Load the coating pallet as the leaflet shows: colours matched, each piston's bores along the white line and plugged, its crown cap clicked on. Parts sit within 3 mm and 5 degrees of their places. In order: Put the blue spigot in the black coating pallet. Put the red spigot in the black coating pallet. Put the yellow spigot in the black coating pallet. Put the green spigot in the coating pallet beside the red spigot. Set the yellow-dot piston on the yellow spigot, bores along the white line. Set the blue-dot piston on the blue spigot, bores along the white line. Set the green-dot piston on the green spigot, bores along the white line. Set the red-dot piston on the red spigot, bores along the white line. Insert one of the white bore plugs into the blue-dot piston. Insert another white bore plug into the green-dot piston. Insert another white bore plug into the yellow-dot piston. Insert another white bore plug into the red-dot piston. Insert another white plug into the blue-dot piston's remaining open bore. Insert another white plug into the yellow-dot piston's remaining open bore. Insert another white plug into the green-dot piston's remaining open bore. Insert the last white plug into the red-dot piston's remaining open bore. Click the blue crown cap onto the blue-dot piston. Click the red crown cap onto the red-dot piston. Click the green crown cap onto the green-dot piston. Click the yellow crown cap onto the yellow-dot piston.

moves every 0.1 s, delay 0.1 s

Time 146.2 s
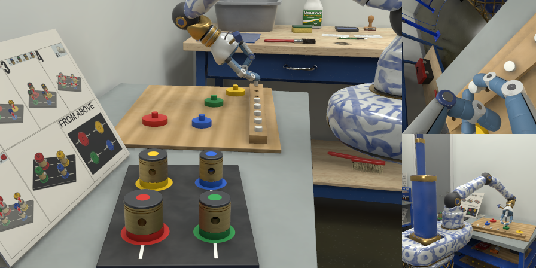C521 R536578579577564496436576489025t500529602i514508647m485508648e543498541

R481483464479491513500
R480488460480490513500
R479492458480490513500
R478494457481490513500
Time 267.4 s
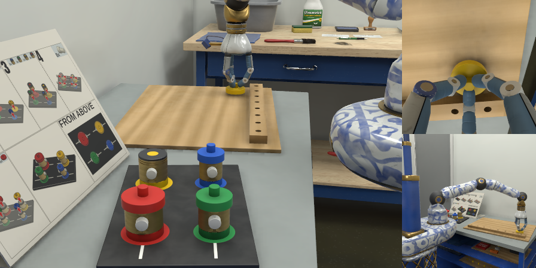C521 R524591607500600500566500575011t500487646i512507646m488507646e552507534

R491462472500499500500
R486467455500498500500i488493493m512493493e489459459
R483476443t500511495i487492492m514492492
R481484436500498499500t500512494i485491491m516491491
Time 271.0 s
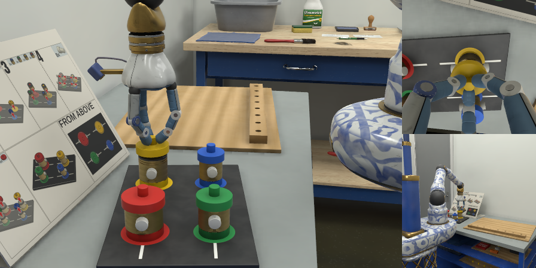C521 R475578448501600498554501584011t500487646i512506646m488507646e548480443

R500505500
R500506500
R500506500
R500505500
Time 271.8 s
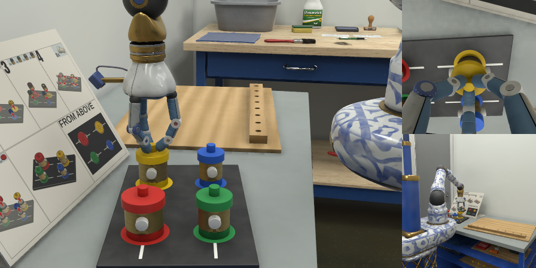C521 R475582448500600497554502584010t500487646i511506646m488507646e546481443

R500511500i485491491m516490490
R500512500i486491492
R499500500t500512494i485491491m516491491
hold
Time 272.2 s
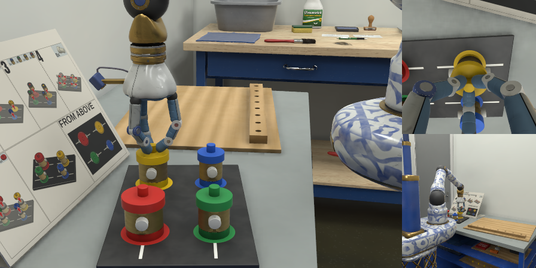C521 R475583448500600497554502584010t500488646i511506645m488507646e546482443

hold
hold
R500502500
hold
R500501500
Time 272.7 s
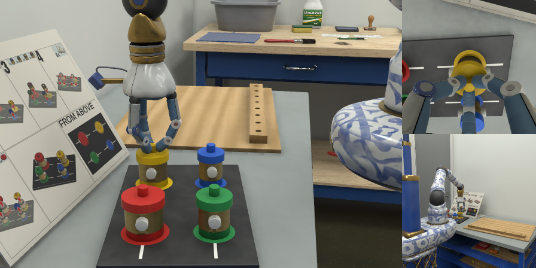C521 R475582448501600498554502584010t500488646i511506646m488507646e546482443

R500499500
R500497500
R501497500500498500500t500510495i487492492m514492492
R501498500500496500500t500508496i489493494m512493493
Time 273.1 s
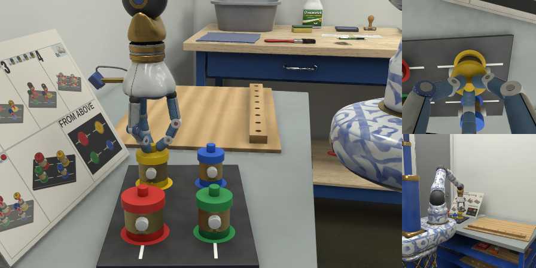C521 R475582448501600498554502584010t500488646i511506646m488507646e546481443

R501500500
R500502500m512493494
R500502501500499500500t500509496
hold
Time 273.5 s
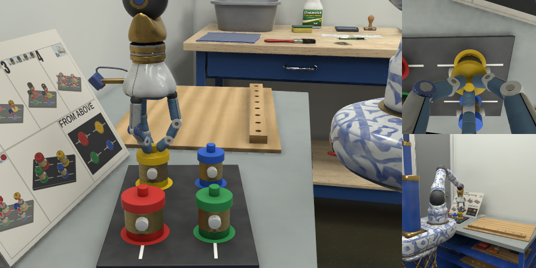C521 R476582448501600498551502586011t500487646i511506646m488507646e547481443

hold
R500500500t500507497i491495495m510495495
Rt500502499i497498499m503498499
R500498500t500499500i501500500m499500500
R500496500t500499500i501501500m499501500
R500489500t500498500i501501500m499501500
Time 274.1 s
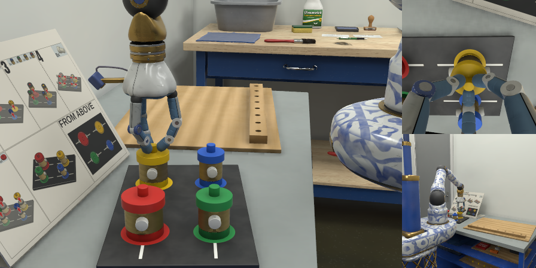C521 R476582448501600498550502586014t500485647i513507647m487507647e547481443

R501480501i502501499m498501499
R503467501t500495500i505503500m496503500
R507457501t500489500i510506500m491505500
R517454503t500485500i513508500m487508500
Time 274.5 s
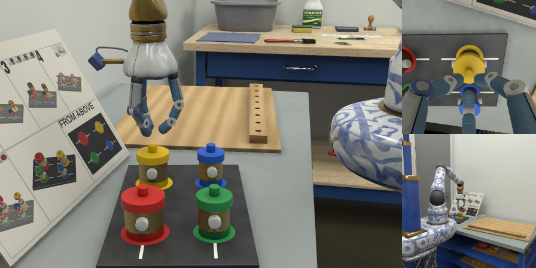C521 R476571448500600497550502587021t500481647i516509646m484509646e549477444

R526458506t500483500i515509500m485509500
R526470505t500482500i516509500m484510500
R521481504t500487500i513507500m488507500
R512492502
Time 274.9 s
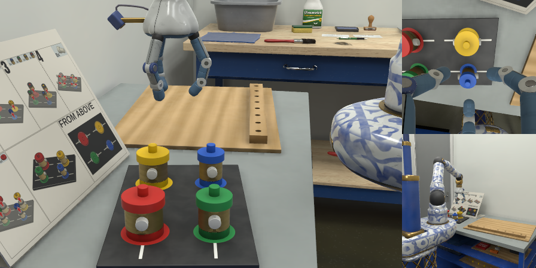C521 R486556450500600497550502586063t500460647i533519646m466520647e561466448

R504497501
Rt500499500m498501500
hold
R502501500t500503500i498499500m502498500
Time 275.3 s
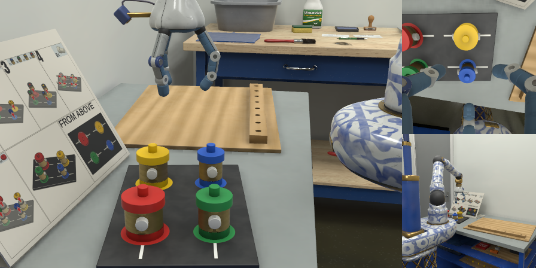C521 R488555450501600498550502586073t500455647i539522646m462522647e564464448

R509503499t500509500i493496500m508495500
R517508498501499500500t500512500i490494500m510494500
R524518496501497500500t500512500i490494500m511494500
R527528495502496500500t500512500i490494500m511494500
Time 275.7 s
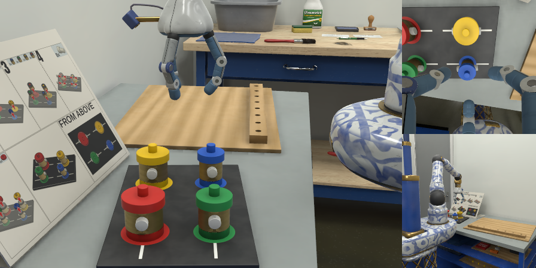C521 R492557450501600498549501587055t500465647i531518646m469518647e566463448

R523536496502497500500t500510500i490495500m510494500
R517538498501497500500t500505500i495497500m505497500
R510533499t500503500i496498500m504498500
R505525500500499500500t500502499m502499499
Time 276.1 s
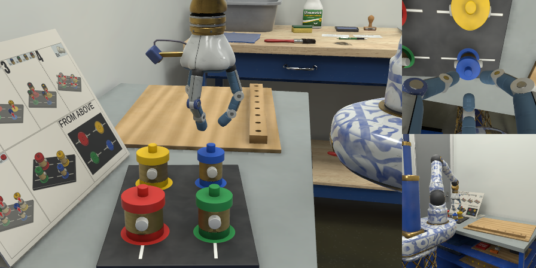C521 R501572448501600500545499589033t500476647i522513646m479512647e567463446

R502514500t500506498i494497498m507496497
Rt500501500i499500500m501500500
R500500500t500503499i497498499m504498499
Rt500498501i501500501m498501501
Rt500498501m498501501
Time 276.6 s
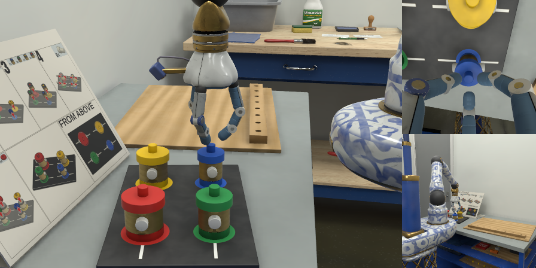C521 R502577448501600500545499589024t500480646i518511646m483510645e565465445

R500502500500499501500
R500504500
R500504500
R500504500
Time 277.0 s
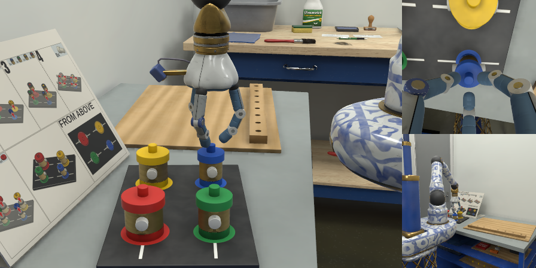C521 R502579448500600500544500590028t500478647i519511646m481511646e565465445

R500505500
R500505500
R500505499
R500504500
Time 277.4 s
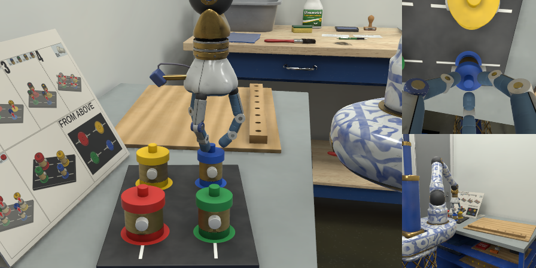C521 R502581448500600500544500590028t500478647i519511646m481511646e564465445

R500503500
hold
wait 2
Rt500505500i496498500m504498500
hold
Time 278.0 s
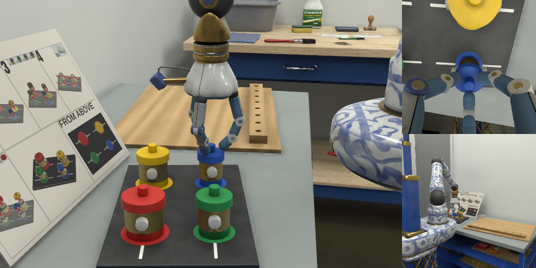C521 R502582448500600500544500590028t500478647i519511646m481511646e563466444

Rt500505500i496498500m504497500
Rt500505500i496498500m504497500
Rt500505500i496498500m504497500
Rt500505500i496498500m505498500
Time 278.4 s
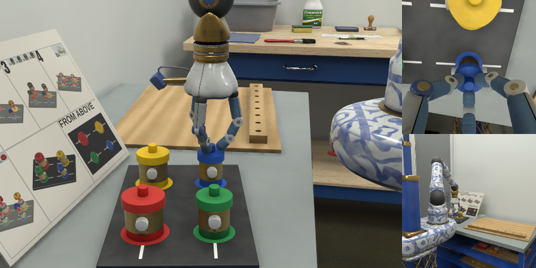C521 R502582448500600500544500590017t500484647i515509646m486508647e563466444

Rt500500499i496497500m501500500
Rt500504498i496497498m505497497
Rt500509495i490494494m511493493
Rt500511495i489494493m513493493
hold
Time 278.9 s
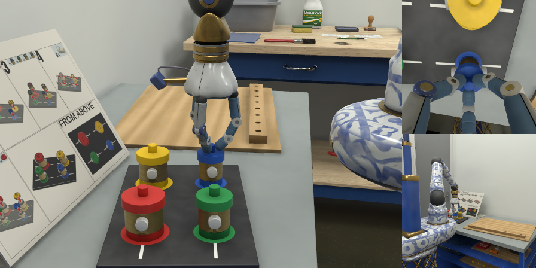C521 R502582448500600500544500590012t500487647i512507647m488507647e563466444

Rm511493494
Rt500509496
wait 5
R500499500
R500498500500501500500
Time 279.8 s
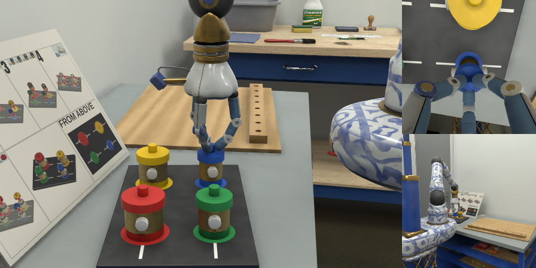C521 R502582448500600500544500590011t500487646i512507646m488507646e563466444

R500498500500505500500
R500499500500509500500
R500500500500508500500
hold
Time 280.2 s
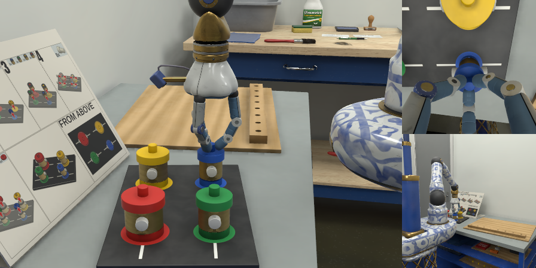C521 R502581448500600500551500586011t500487646i512507646m488507646e563466444

R500500501
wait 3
Rt500504498i494497497m506496497
Rt500501500i499500500m501500500
Rt500499500i501500500m499500500
Rt500498500i501501500m499501500
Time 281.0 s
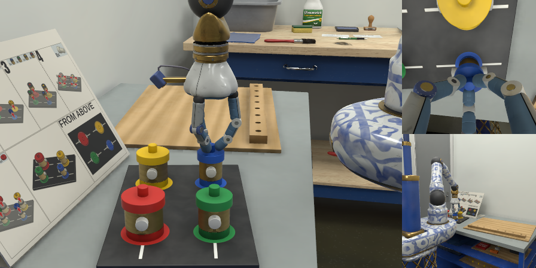C521 R502582448500600500553500585012t500487647i513507647m487507647e563466444

Rt500498499i502501499m498501499
Rt500497499i502501499m498501499
Rt500492500i507504500m493504500
Rt500487500i511507500m489507500
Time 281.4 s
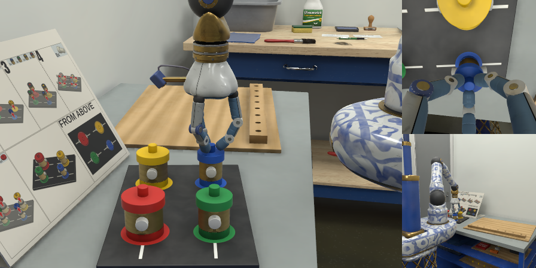C521 R502582448500600500553500585019t500483646i515509646m485509646e563466444

Rt500484500i515509500m486508500
Rt500483500i516509500m484509500
Rt500484500i515508500m485509500
Rt500489500m490506500
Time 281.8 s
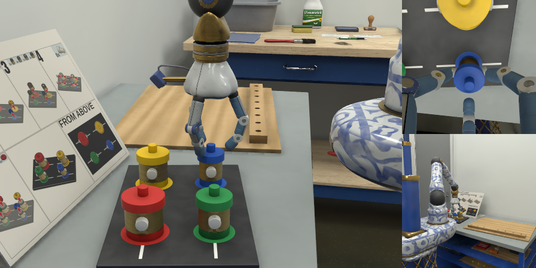C521 R502582448500600500553500585057t500463646i532518646m469518647e563466444

Ri505503500
hold
hold
R500499500
R500498500
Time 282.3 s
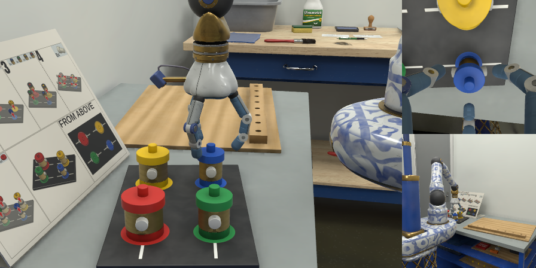C521 R502582448500600500553500585073t500455646i539522646m461522646e563466444

R500497500
R500493500
R500486500
R502474500
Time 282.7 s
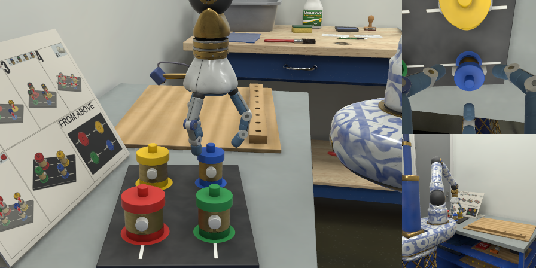C521 R501579448500600500553500585074t500455646i539522646m461522646e564466444

R505461501
R513455503
R522456506
R526464507
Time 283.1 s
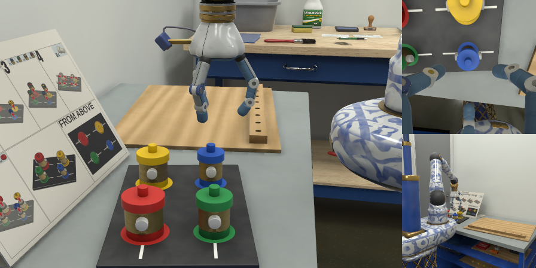C521 R505563449499600500553500585074t500455646i539522646m461522646e573459448

R524475506
R516486504
R507495502
hold
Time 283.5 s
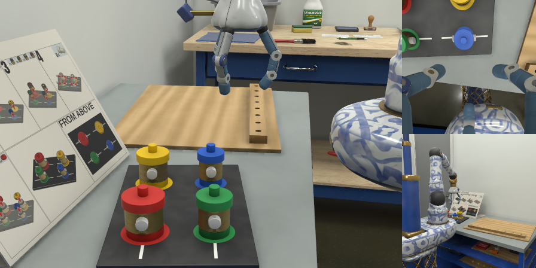C521 R513554451499600500553500585074t500455646i539522646m461522646e585453457

hold
hold
hold
hold
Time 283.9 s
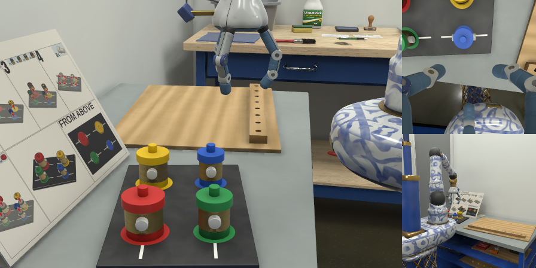C521 R514554451500600500553500585074t500455646i539522646m461522646e585452457

hold
hold
hold
hold
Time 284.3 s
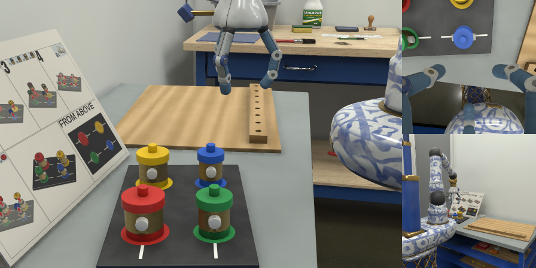C521 R514554451500600500553500585074t500455646i539522646m461522646e585452457

hold
hold
hold
hold
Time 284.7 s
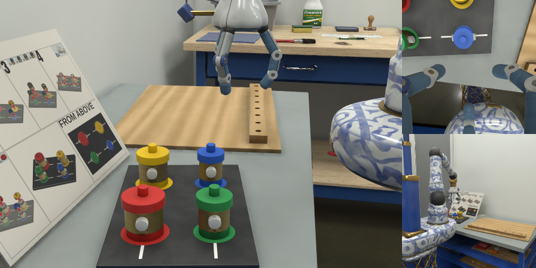C521 R514554451500600500553500585074t500455646i539522646m461522646e585452457

done
